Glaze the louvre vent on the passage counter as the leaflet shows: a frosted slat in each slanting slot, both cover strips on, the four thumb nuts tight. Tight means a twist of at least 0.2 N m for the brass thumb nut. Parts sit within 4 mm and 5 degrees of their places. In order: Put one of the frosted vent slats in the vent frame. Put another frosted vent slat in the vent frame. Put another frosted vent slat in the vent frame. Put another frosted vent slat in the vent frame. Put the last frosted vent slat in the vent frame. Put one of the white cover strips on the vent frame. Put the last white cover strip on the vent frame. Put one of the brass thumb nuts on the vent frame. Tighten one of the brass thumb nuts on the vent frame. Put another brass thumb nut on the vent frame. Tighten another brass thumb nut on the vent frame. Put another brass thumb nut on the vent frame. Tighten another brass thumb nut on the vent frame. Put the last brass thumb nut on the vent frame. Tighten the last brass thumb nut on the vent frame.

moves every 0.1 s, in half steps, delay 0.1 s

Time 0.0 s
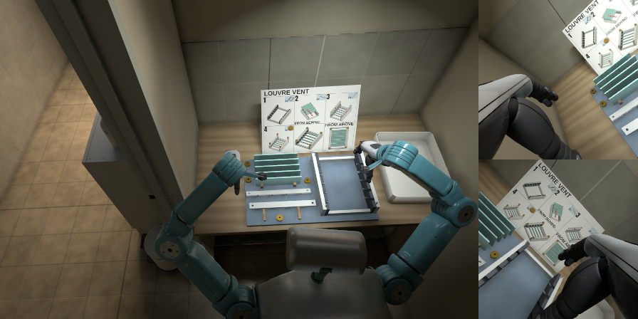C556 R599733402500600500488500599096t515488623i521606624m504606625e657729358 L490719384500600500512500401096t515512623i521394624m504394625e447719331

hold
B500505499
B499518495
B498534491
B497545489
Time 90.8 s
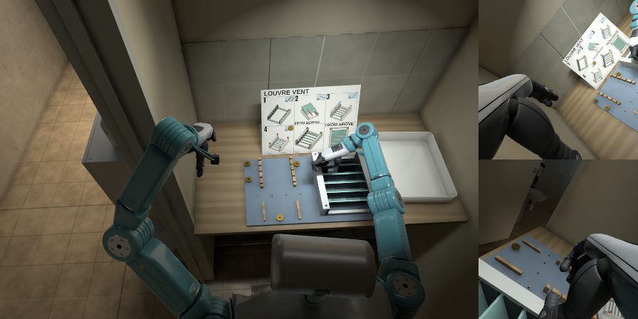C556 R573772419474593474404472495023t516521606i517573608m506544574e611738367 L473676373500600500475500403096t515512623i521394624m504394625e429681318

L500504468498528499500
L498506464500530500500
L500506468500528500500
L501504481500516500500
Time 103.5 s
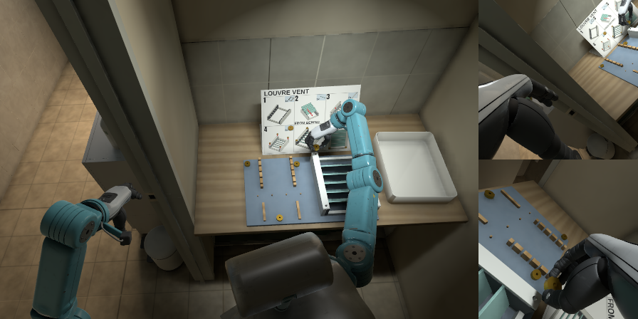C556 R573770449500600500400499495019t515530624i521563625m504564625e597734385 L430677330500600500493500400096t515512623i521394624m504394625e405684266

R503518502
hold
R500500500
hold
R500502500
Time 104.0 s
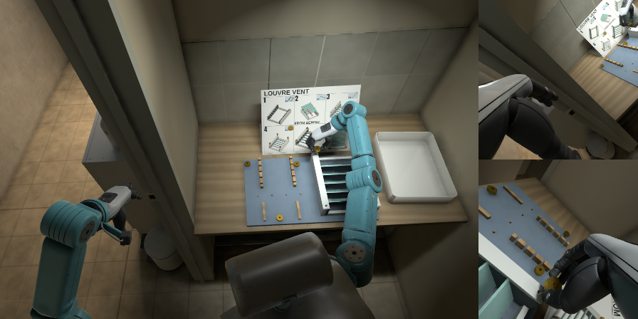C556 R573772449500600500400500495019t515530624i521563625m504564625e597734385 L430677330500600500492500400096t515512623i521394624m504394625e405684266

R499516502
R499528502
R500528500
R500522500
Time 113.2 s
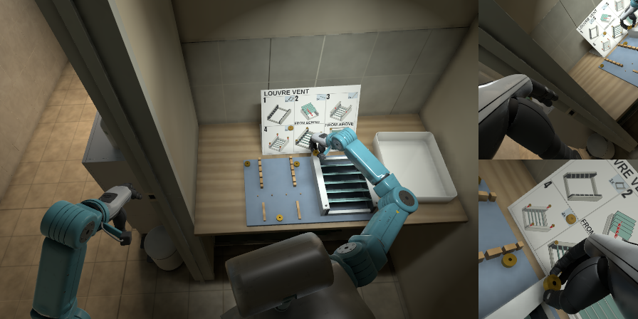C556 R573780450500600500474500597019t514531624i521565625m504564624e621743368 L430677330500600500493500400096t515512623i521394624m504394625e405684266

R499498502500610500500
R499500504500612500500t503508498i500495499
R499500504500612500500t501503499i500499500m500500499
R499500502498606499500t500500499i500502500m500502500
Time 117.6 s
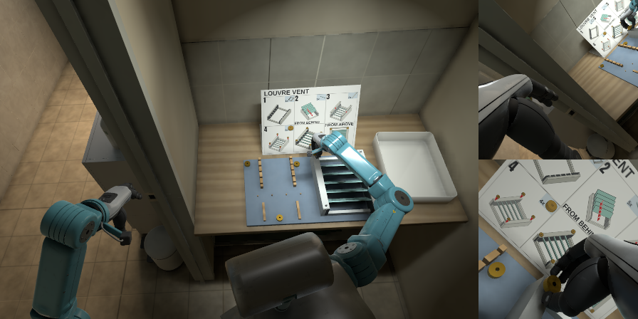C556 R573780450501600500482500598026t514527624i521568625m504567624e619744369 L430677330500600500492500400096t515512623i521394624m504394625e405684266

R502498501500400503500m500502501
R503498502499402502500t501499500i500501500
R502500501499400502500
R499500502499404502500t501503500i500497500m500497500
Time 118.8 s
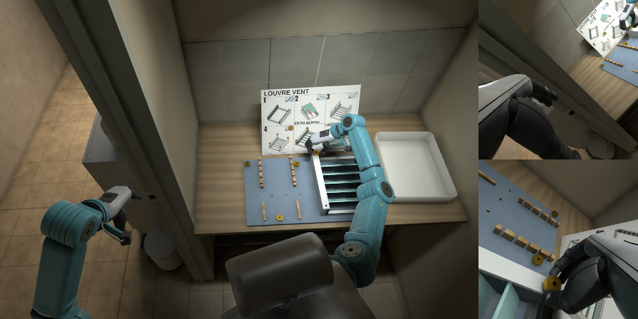C556 R573780450501600500405501531020t515530624i522565625m504564624e607743379 L430677329500600500492500400096t515512623i521394624m504394625e405684266

R500498500502596501500
R500498500500598503500t502509498
R499500502500598503500
R499500502500602500500
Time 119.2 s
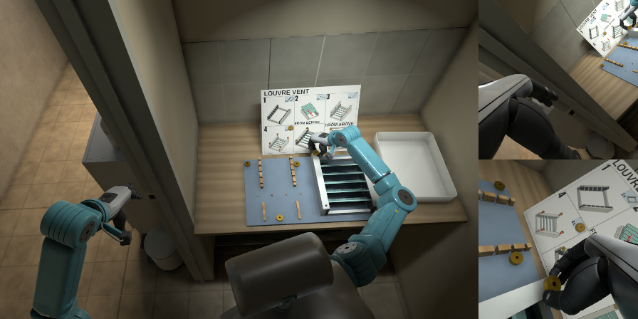C556 R573780450501600500455501589019t515530624i521564625m504563625e622741368 L430677329500600500492500400096t515512623i521394624m504394625e405684266

R500500500500606500500
R499500502502608501500
R500500503502612501500t501507498i500494498
R500500503500614500500t500503500i500498500m500499500
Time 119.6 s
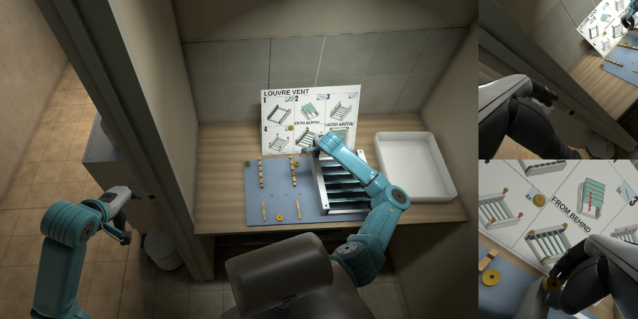C556 R573780450500600500531500595019t515529624i521564625m504563625e614747373 L430677329500600500492500400096t515512623i521394624m504394625e405684266

R502500501498608499500t500500499i500501500m500501500
R500498500498572499500t501500500i500502500m500502500
Rt501500500i500502500m500502500
hold
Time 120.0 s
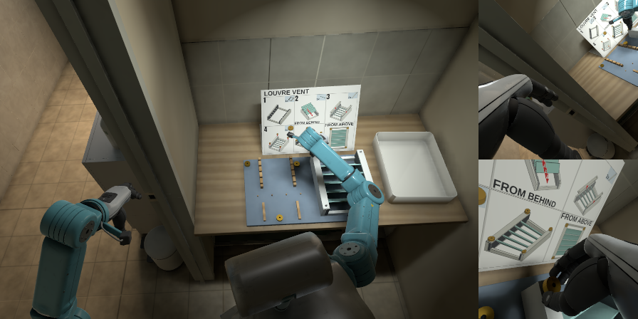C556 R573780450499600500574500567023t514527624i521565625m504564625e601751379 L429677330500600500493500400096t515512623i521394624m504394625e405684266

hold
hold
Rt500502499
R500502500500480500500t501500499i500502500m500502500
R500502500500438500500t501499499
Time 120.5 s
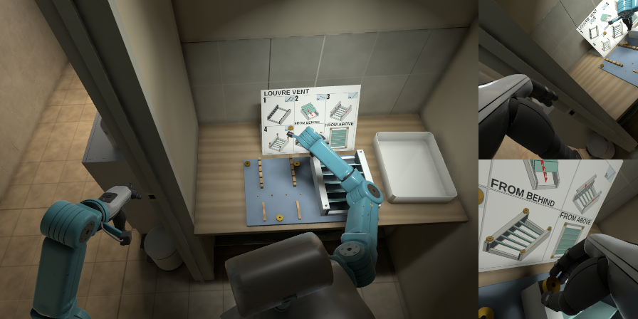C556 R573780450500600500573500568023t514527624i522566625m504565625e601751379 L430677330500600500492500400096t515512623i521394624m504394625e405684266

R500500500500404500500
R501500498500390500500t500499500
R500500497499388502500
R498498499500390503500i500501500m500501500
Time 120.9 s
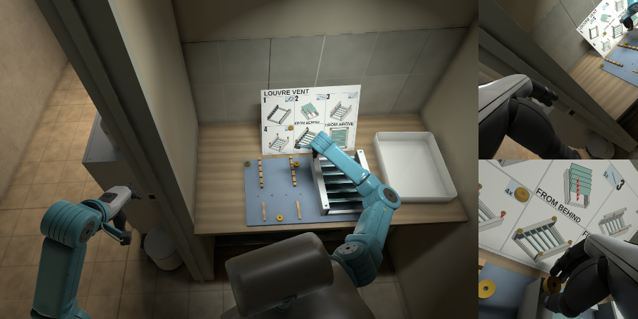C556 R573780450501600500524500597026t515526623i522568625m504567625e614747372 L430677329500600500492500400096t515512623i521394624m504394625e405684266

R500496500500392503500t500499501m500502500e534466482
R502498501500398503500
R502498504500402503500
R500500503500402503500
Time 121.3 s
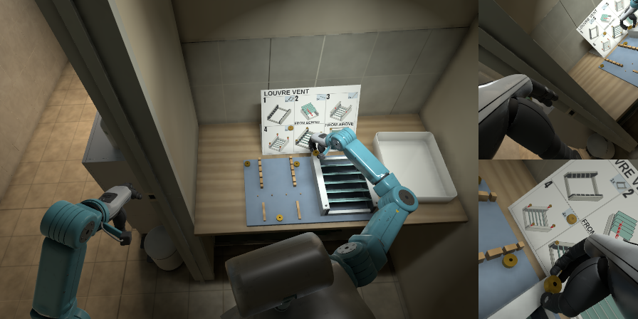C556 R573780450501600499441501581029t515525624i522569625m504568625e620742370 L430677329500600500492500400096t515512623i521394624m504394625e405684266

R502500501500400500500t500501500i500499500m500499500
R500498500502410501500t500502500m500501500
R497498500502424501500t500506499i499497499m500499500
R500500500501434498500t500503500i500497500m500497500
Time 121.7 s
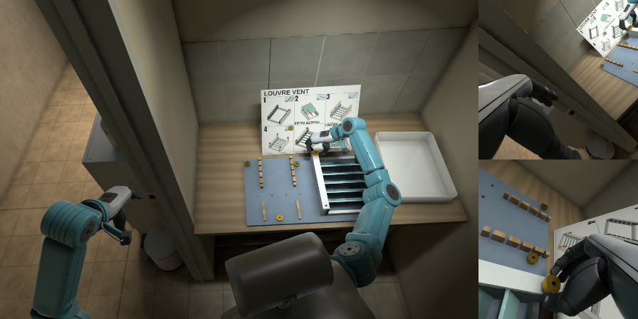C556 R573780450499600500404499527027t515526624i521568625m504569625e606742379 L430677330500600500493500400096t515512623i521394624m504394625e405684266

R500500500500456497500i500498500m500499500
R500500500500504497500t500505499i500497500m500499500
R500500500500544497500t500510497i499495498m500499499
R501500498501562498500m500498499
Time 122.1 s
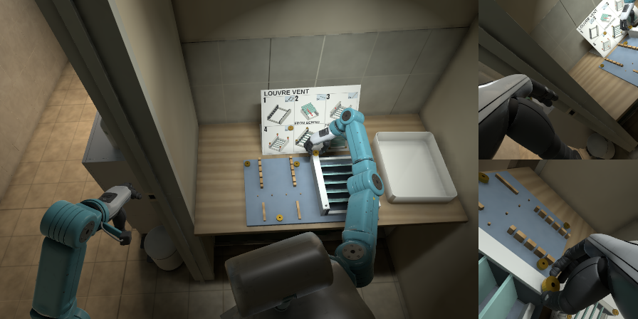C556 R573780450500600500401500512023t515528624i521565625m504567625e604742380 L429677330500600500492500400096t515512623i521394624m504394625e405684266

R500500500500576500500t501510497i500493498m500497499e582512450
R499500502500592500500t502509498
R497498500500598503500
R497498500500598503500e542492468
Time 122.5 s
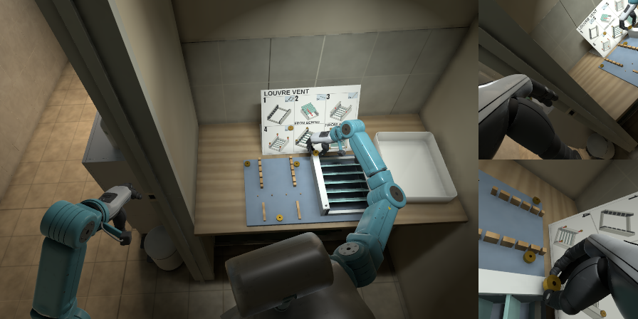C556 R573780450502600499424502565020t514530624i522565625m504564624e620742370 L430677329500600500492500400096t515512623i521394624m504394625e405684266

R497500500500598503500m500499500e513512485
R497500500502602501500
R499500502500606500500
R499500502500610500500t504510498i499493499
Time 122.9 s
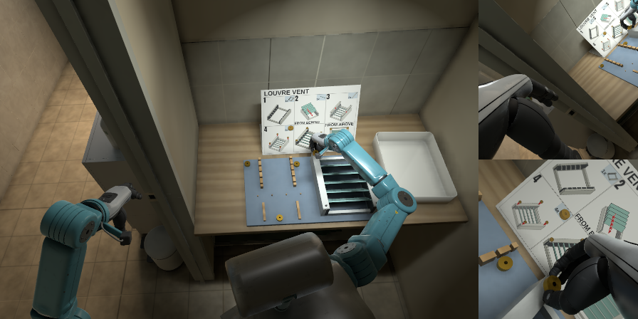C556 R573780450500600500487500599019t514530624i522564625m504564624e619745370 L430677329500600500492500400096t515512623i521394624m504394625e405684266

R500500503500614500500t502507499i499495499
R500500503500614500500t500502500i500499500
R499500502498586499500t499500500i500501500m500501500
R500500500498504499500t500500499i500502500m500502500
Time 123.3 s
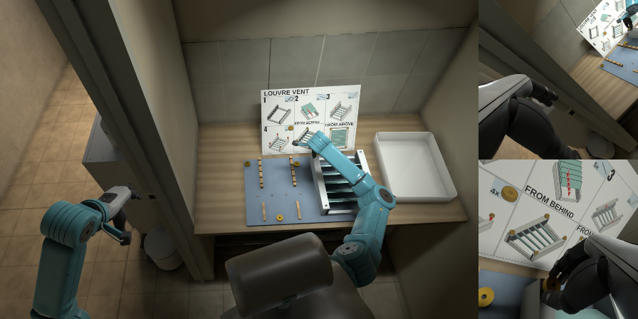C556 R573780450499600501555500584020t514528624i521564625m504564624e606751376 L430677329500600500493500400096t515512623i521394624m504394625e405684266

R501502498498428499500t501499499i500502499m500503500
R502502497498394499500i500502500
R501500498498390499500m500501500
R498500499500390500500e559460471
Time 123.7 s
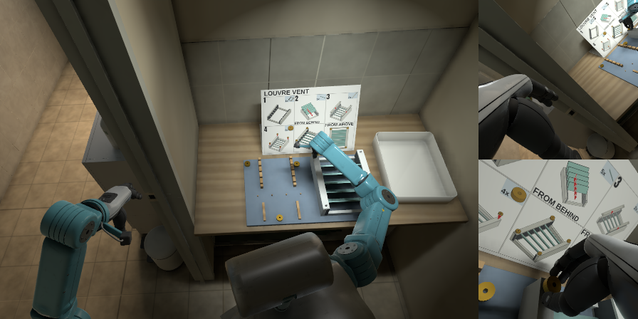C556 R573780450500600500528500596024t514527624i522566624m504566624e613749373 L430677329500600500492500400096t515512623i521394624m504394625e405684266

R500500500499392502500t500499500
R503498500499396502500e516476494
R503498502500400503500
R503498502500402503500t501499501i500501500m500501501
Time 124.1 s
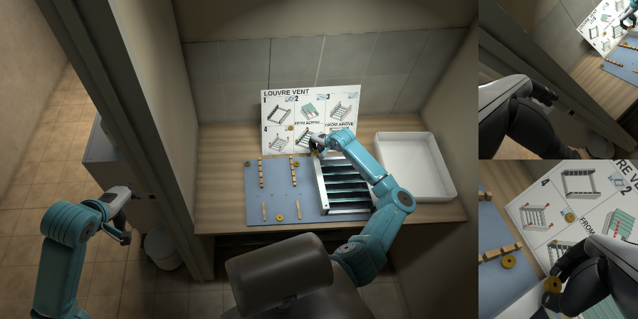C556 R573780450501600500444501583025t514526623i522567625m504567624e620743369 L430677329500600500492500400096t515512623i521394624m504394625e405684266

R502500501499400502500t501498501m500502501
R498500499500408500500t501499500
R496500499500422500500t501505499i499496499m500499500
R500500500500432500500t501509498i499494499m500498500
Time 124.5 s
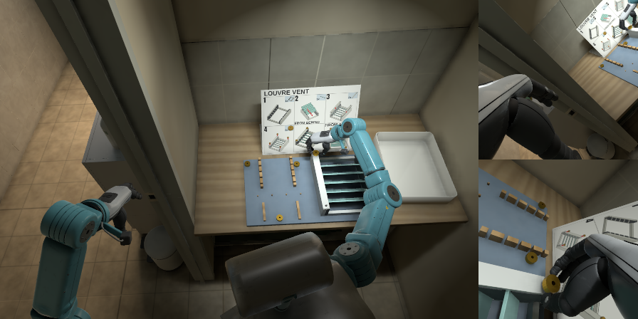C556 R573780450500600500404500529028t515525624i522568625m504568625e606743379 L430677330500600500493500400096t515512623i521394624m504394625e405684266

R500500500501446498500t500501500i500499500
R500500500501494498500m500501500
R500500500500540497500t500503500i500499500m500500499
R503500500498560499500t500509498i500496499m500498499
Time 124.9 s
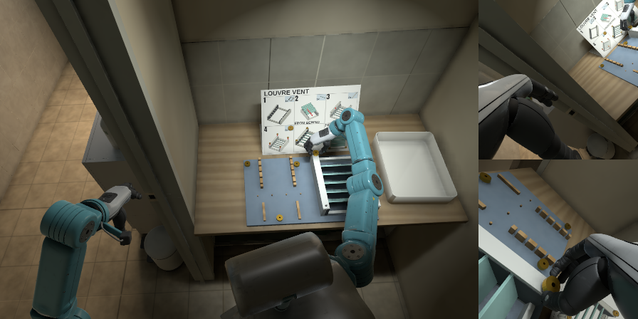C556 R573780450499600500400499505024t516527624i521566625m504566625e599740383 L429677330500600500493500400096t515512623i521394624m504394625e405684266

R500500500500574500500t501511498i500494499
R500500500500592500500i500493498m500497500e585502445
R498500499502600501500
R496500499500600503500t502509498i499493498m500498500
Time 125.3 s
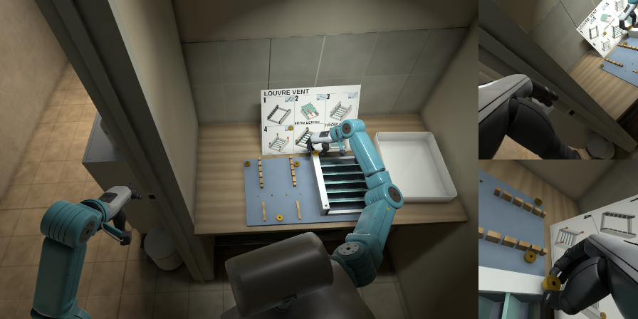C556 R573780450501600500423501564020t515530624i522565625m504564624e619743370 L430677329500600500492500400096t515512623i521394624m504394625e405684266

R496500499500600503500i499492498m500498500e519498484
R497500500500602503500
R499500502500606500500t503510498
R499500502500610500500
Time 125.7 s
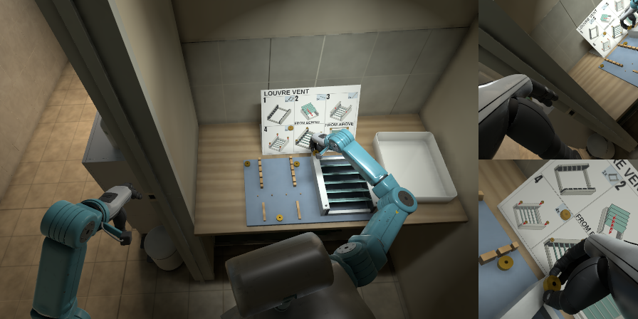C556 R573780450500600500485500599019t514530624i521565625m504563624e619745369 L430677329500600500492500400096t515512623i521394624m504394625e405684266

R499500502500612500500t502507498i499495499
R500500503500612500500t501502499i500499500m500499500
R499500502500604500500t500500499i500501500m500501500
R497500500500564497500t500499500i500502500m500502500
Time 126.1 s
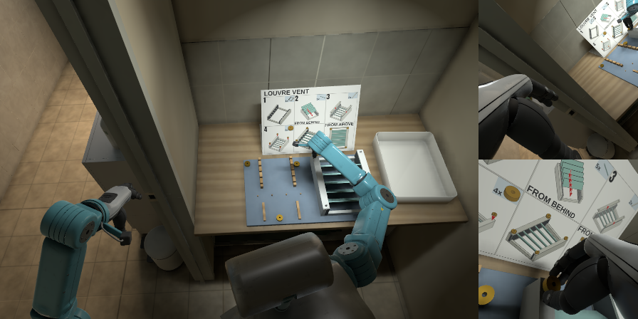C556 R573780450499600500561500579021t513528624i521564625m504563624e603752378 L430677329500600500493500400096t515512623i521394624m504394625e405684266

R498500499t501500500i500502500m500502500
R501500498498504499500
Ri500499500
R500500500498490499500t500499500i500501500m500502500
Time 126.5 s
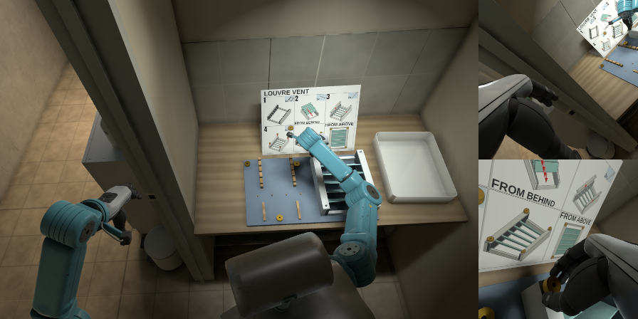C556 R573780450500600501575500567024t514527624i521566625m504565624e599752379 L430677329500600500492500400096t515512623i521394624m504394625e405684266

R500502500498450499500
R501502498499410502500e586480465
R501500498499392502500
R501498498499388502500
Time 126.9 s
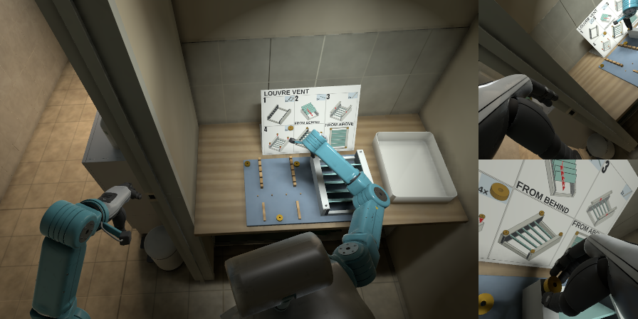C556 R573780450500600500548500588026t514526624i521567625m504567624e608750375 L430677330500600500492500400096t515512623i521394624m504394625e405684266

R498498499500390503500t501499500i500501500m500501500
R500498500500392503500m500502500
R502498501500396503500t501498500i500501500e517476493
R502498501500400503500i500501500
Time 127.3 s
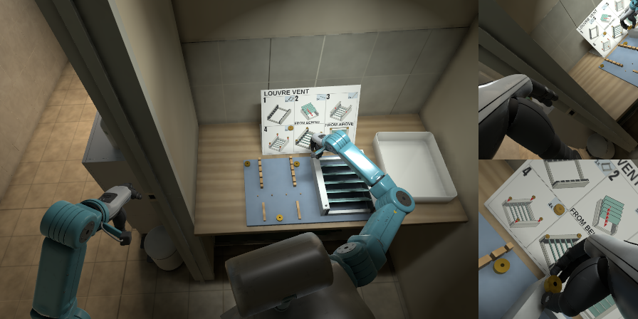C556 R573780450501600499462501592027t515526624i521568625m504568625e621742368 L430677329500600500492500400096t515512623i521394624m504394625e405684266

R502498501502402501500
R500500503500402500500m500500501
R499500502500406500500t500504500i500497500m500497500
R497500500499418502500t501503500i500499500m500500501
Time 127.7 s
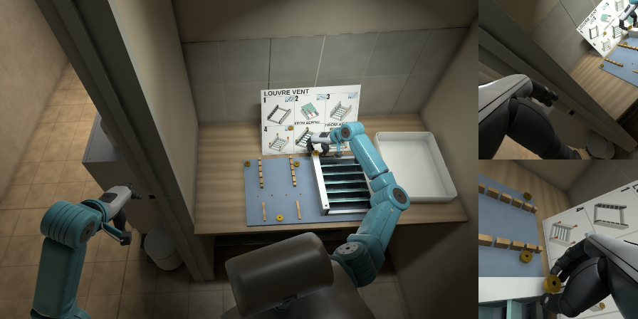C556 R573780450501600500415501552029t515525624i521569625m504569625e615744373 L430677330500600500493500400096t515512623i521394624m504394625e405684266

R500500500500430500500t500501500m500498500
R500498500501446498500m500501500
R500500500501492498500t500503500i500498500m500498500
R500500500500538497500t501508498i500495499m500497499
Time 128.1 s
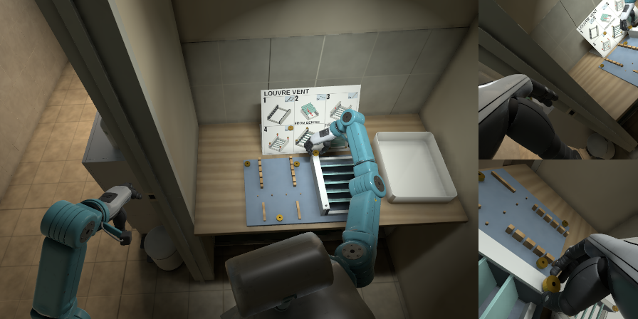C556 R572780450499600500400499502027t515526624i521567625m504567625e599739383 L430677330500600500493500400096t515512623i521394624m504394625e405684266

R504500498498560499500t501512498i499493499m500496499
R501500498500574500500t501510498
R500500500500590500500i499493498m500498499e584500446
R497498500502598501500t501509498i500492498m500497500
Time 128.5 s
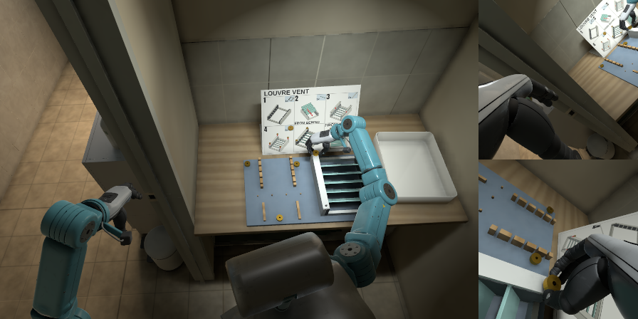C556 R573780450501600499408501540020t515530624i521565625m504564624e611744376 L430677330500600500492500400096t515512623i521394624m504394625e405684266

R497500500502598501500
R497500500500598503500e517510483
R499500502500602503500t502510497i499492498
R499500502500606503500
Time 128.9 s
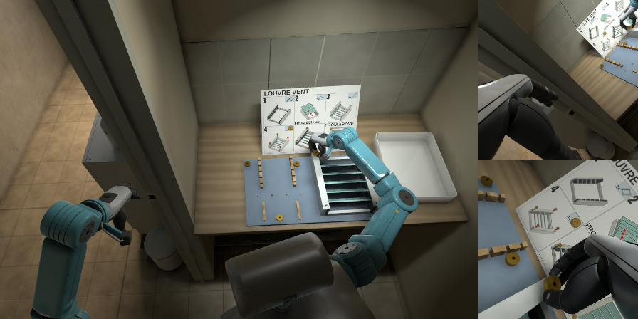C556 R573780450500600500465501594019t514530624i522564625m504563625e621744368 L430677329500600500493500400096t515512623i521394624m504394625e405684266

R499500502500608500500t503508498i499494498
R500500503500612500500t502506499i500496499
R500500503500614500500t500502500i500499500m500499500
R500500500498598499500t499500500i500501500m500501500
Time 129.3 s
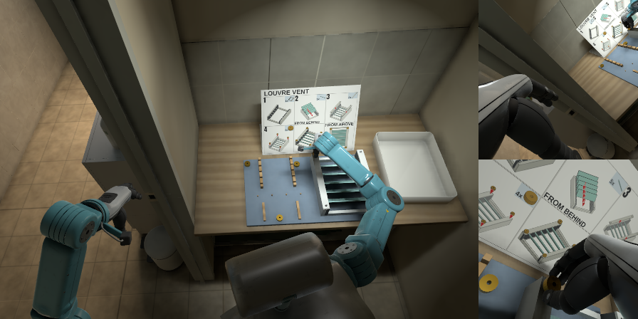C556 R573780450499600500543500591020t514529624i521564625m504563625e607751375 L430677329500600500493500400096t515512623i521394624m504394625e405684266

R500500500500522497500t500500499i500502500m500502500
R500502500500440497500t501499500i500503500m500503500
R502500497498398499500t501498500i500503500m500503500
R501500498497388500500m500503500
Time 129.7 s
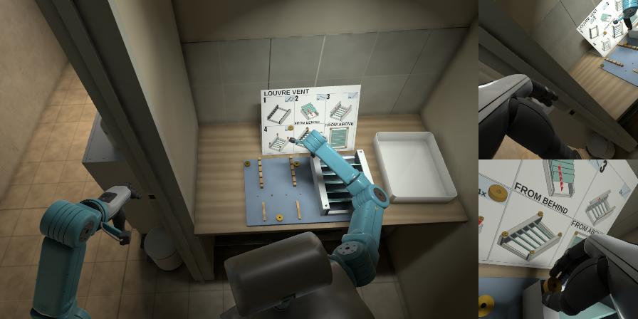C556 R573780450500600500541499591024t514527624i521566625m504565625e612750373 L430677330500600500492500400096t515512623i521394624m504394625e405684266

R498500499499388502500
R500500500499392502500t500499500m500502500e545462478
R503498500499396502500i500501500
R502498501500400503500t501499500
